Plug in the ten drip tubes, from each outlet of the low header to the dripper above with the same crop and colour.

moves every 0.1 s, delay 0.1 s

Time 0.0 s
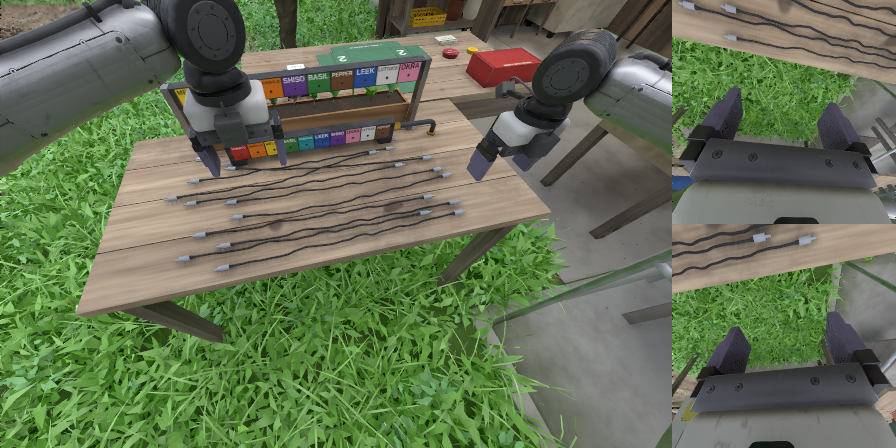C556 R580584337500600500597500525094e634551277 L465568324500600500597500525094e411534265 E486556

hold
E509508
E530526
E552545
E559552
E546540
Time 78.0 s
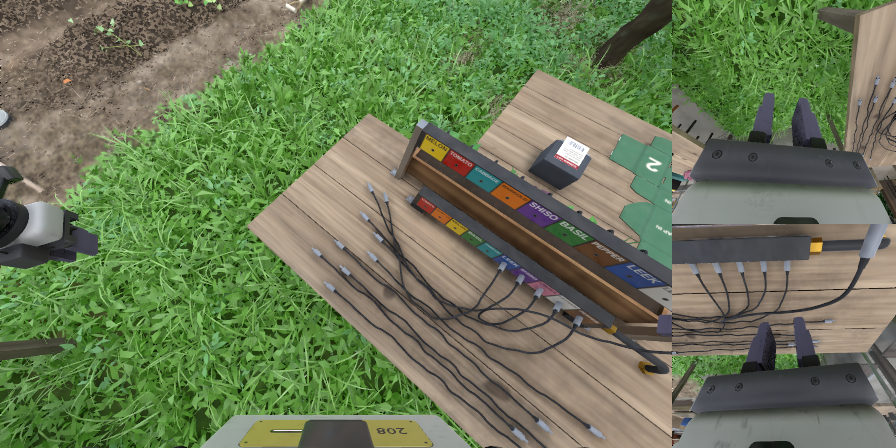C569 R650621246500600500587500450025e643580166 L388604277500600500594500534025e348566206 E500569

R447501529500487501500e514493531
R448501529500488501500e515490536
R448500529500488501500e515489542
R448500528500488501500e514486547
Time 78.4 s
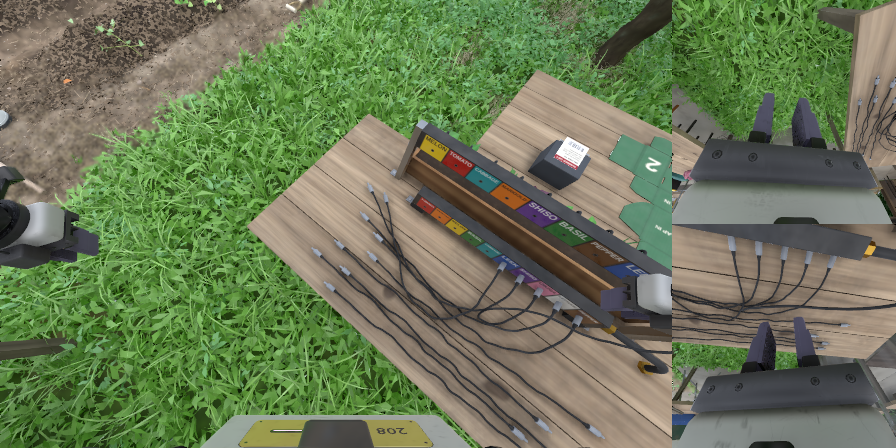C569 R629621257501600500594499466025e649576181 L388604277500600500594500534025e348566206 E500569

R447501529500487501500e512484555
R448503529500487500500
R449505529501488500500
R449508530501488501500
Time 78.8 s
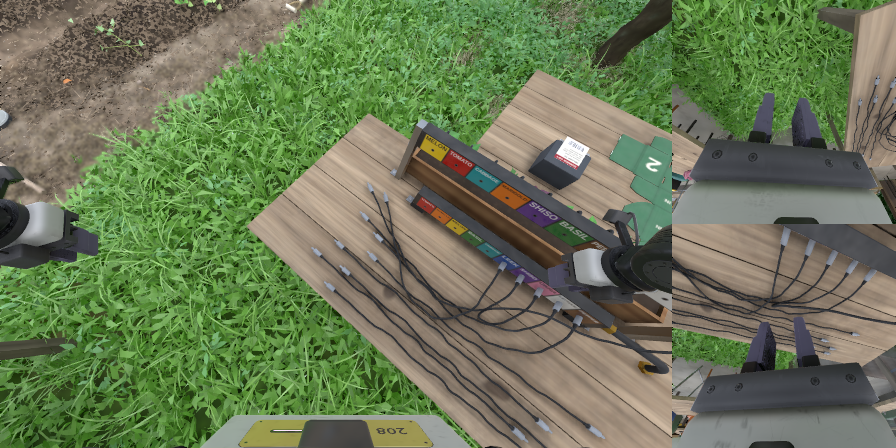C569 R607622269501600500599499483025e653569205 L388604277500600500594500534025e348566206 E500569

R450512530500488501500
R452515531500487501500
R453518531500487500500e480486573
R454521531500488500500e476489570
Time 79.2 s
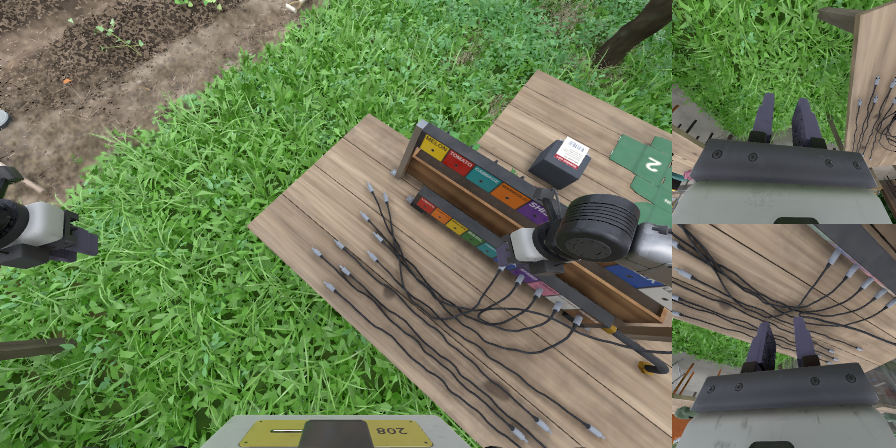C569 R587627281500600500600500501025e648562235 L388604277500600500594500534025e348566206 E500569

R455523531500488500500e470493567
R456524531500488501500
R456524531501488501500
R456523531501488501500
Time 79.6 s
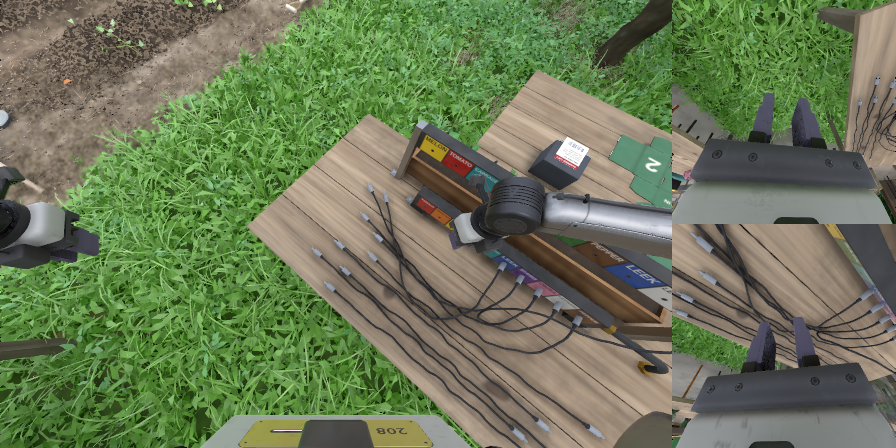C569 R569637294500600499598500518025e634562261 L388604277500600500594500534025e348566206 E500569

R456524531500488500500
R456524531500488500500e456511544
R456524531501488500500e454512539
R456524530501488500500e454516534
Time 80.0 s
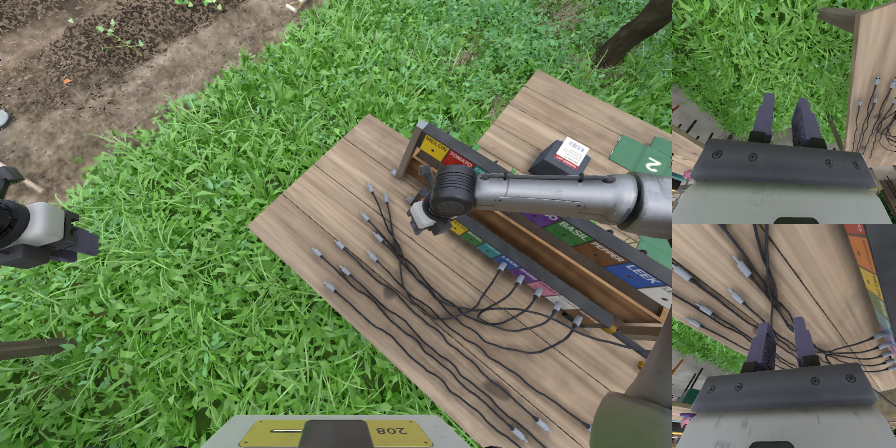C569 R550646306500600499594500535025e616566279 L388604277500600500594500534025e348566206 E500569

R457525530500487500500e453518530
R458528529500487501500e454521525
R462534527501487501500e456523520
R469539522501487500500
